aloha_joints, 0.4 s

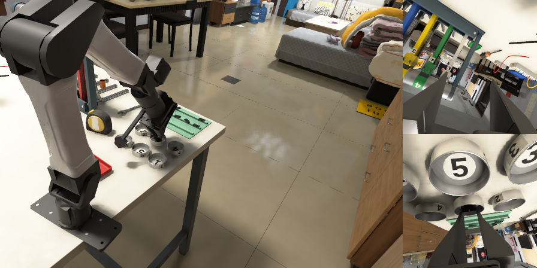R joints 3 -5 137 13 94 5, 386 -292 27, 59 -4 -81, 7 100 0, 23. L joints -27 -62 141 44 60 1, 258 305 176, 87 -11 -47, -2 96 -28, 75. Camera -192 -645 511, 77 29 -56, 43 -89 14
[-0.472, -1.083, 2.468, 0.761, 1.047, 0.010, 1.00, 0.048, -0.094, 2.388, 0.221, 1.639, 0.092, 0.31]

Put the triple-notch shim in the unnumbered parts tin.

[-0.472, -1.083, 2.468, 0.761, 1.047, 0.010, 1.00, 0.048, -0.080, 2.398, 0.202, 1.643, 0.099, 0.51]
